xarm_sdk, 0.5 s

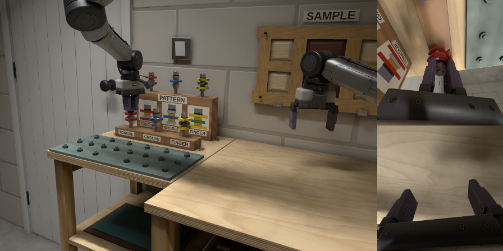R 250 -99 129, 0 0 -100, 0 -100 0, 94. L 480 490 115, 0 0 -100, -71 71 0, 18. Base. Camera -631 189 325, 97 7 -24, 8 -100 3
right.set_servo_cartesian([250.4, -99.2, 129.0, -180.0, 0.0, 0.0])
right.set_gripper_position(850)
left.set_servo_cartesian([479.5, 490.1, 114.5, -179.9, 0.1, -134.9])
left.set_gripper_position(164)
base.move(0.0, 0.0, 0.0)

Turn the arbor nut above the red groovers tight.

left.set_servo_cartesian([479.5, 490.1, 114.7, -179.9, 0.1, -151.6])
left.set_gripper_position(260)
